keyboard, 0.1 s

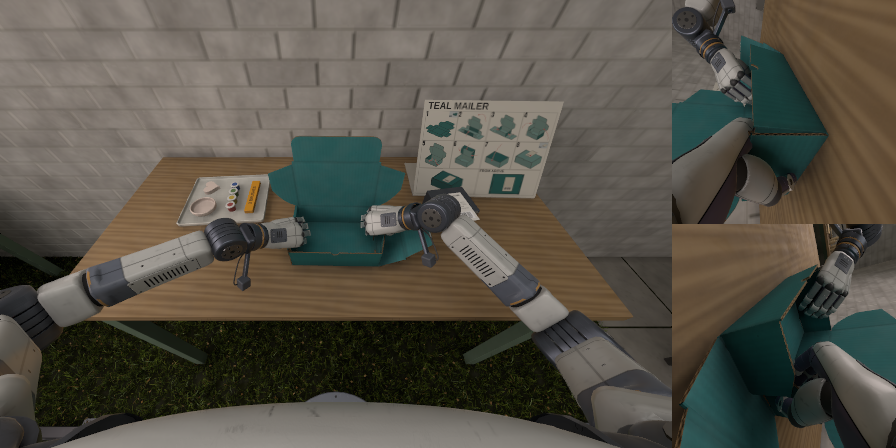R 112 551 443, -3 83 55, -100 0 -4, 0, tips 10 40 123, 21 54 125, 4 52 125, -13 55 121, -27 50 109. L -117 560 421, 6 76 64, -100 10 -2, 5, tips 14 -36 124, 21 -55 124, 4 -57 124, -12 -59 121, -27 -68 109. Base. Head 0 50. Camera 1365, 0 76 65, 100 0 0

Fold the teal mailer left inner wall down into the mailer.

R> r1 k1 middle 0 1 0 L> r1 x5
